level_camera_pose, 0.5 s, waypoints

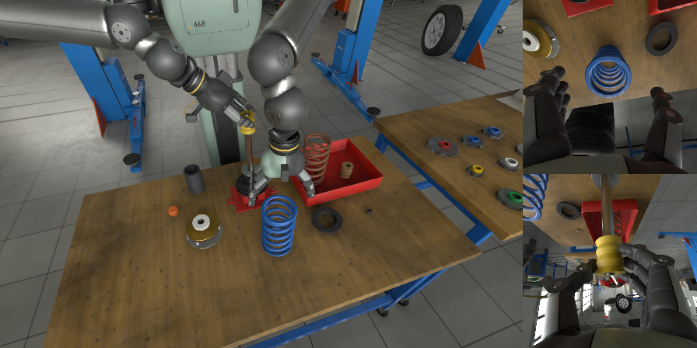R -47 354 556, 64 74 23, -34 0 94, 33, tips 0 -25 145, 23 21 146, 0 25 147, -23 18 146. L 40 452 376, 0 100 1, 100 0 1, 126, tips 0 73 145, 23 -71 147, 0 -71 147, -23 -71 146. Base. Camera 686, -1 72 70, 100 2 0
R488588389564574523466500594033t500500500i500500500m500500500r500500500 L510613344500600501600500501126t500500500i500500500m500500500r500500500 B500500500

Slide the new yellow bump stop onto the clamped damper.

R488616389564574523466500594019t500511497i500495499m500491498r500498499 Lt500500499m500499500
